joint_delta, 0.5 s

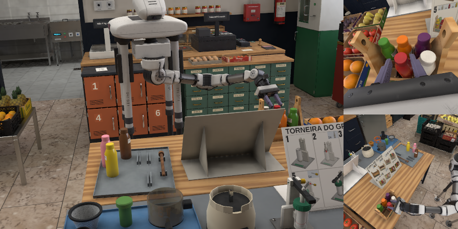R joints -111 74 72 86 85 52 27, 625 563 157, 84 11 -53, 13 -99 -1, 44. Torso joints 600. Base. Camera 2371 -331 776, -93 18 -33, 21 98 -4

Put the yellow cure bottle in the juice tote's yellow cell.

R464475458559524553477500 B500500500
